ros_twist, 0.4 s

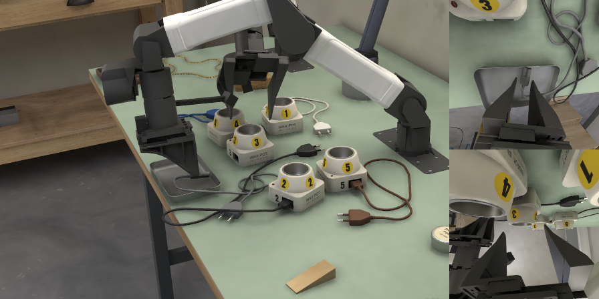R 339 159 881, 25 75 -61, -97 19 -16, 75. L 481 227 827, 0 19 -98, 15 97 19, 28. Camera 801 1421 1470, -27 -85 -44, -94 34 -7

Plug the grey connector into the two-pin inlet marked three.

right_twist: {linear: {x: 0.000, y: 0.000, z: 0.000}, angular: {x: 0.00, y: 0.00, z: 0.00}}
right_gripper: {position: 0.075}
left_twist: {linear: {x: -0.014, y: 0.008, z: -0.021}, angular: {x: 0.00, y: 0.02, z: 0.00}}
left_gripper: {position: 0.028}
